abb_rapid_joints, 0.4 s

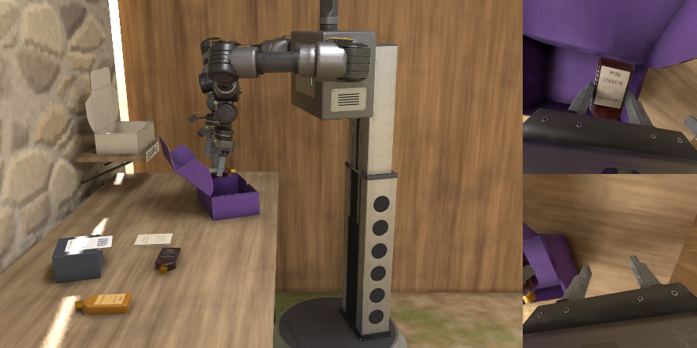R joints 93 40 -118 125 -64 -22 -16, 439 -266 131, 17 2 -99, 12 -99 0, 70. L joints 92 -17 -117 92 -67 -10 25, 437 -73 118, 21 2 -98, 11 -99 0, 56. Torso joints 821. Base. Camera 654 1681 617, -20 -94 -28, -98 22 -2
T_ROB_R: MoveAbsJ [93.4,40.5,-118.4,124.8,-63.8,-21.8,-16.5], vmax, fine, tool0;
T_ROB_R: g_MoveTo 69.8;
T_ROB_L: MoveAbsJ [92.4,-17.3,-117.1,92.0,-67.2,-9.7,25.5], vmax, fine, tool0;
T_ROB_L: g_MoveTo 55.7;
Set_torso [820.5];
Set_base [0.0,0.0,0.0];

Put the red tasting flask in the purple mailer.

T_ROB_R: MoveAbsJ [93.5,40.4,-118.3,124.8,-63.9,-21.6,-16.4], vmax, fine, tool0;
T_ROB_L: MoveAbsJ [88.9,-18.1,-118.9,88.0,-66.0,-11.4,23.0], vmax, fine, tool0;
T_ROB_L: g_MoveTo 52.4;
